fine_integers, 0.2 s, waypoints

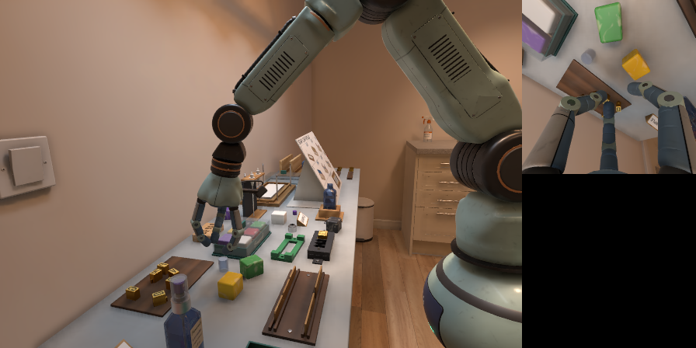R 498 136 108, 23 5 -97, -26 97 -1, 25, tips 0 -12 147, 34 20 146, -10 6 146. Base. Camera 179 640 369, 37 -91 -20, -93 -36 -4
49771,13602,10777,-3843,28741,315,2541,0,-1171,14710,3359,1954,14626,-1003,571,14619,0,0,0

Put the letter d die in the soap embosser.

51877,16374,10460,-8810,28333,12,2408,0,-1162,14710,3275,1913,14689,-994,588,14699,-78,46,2
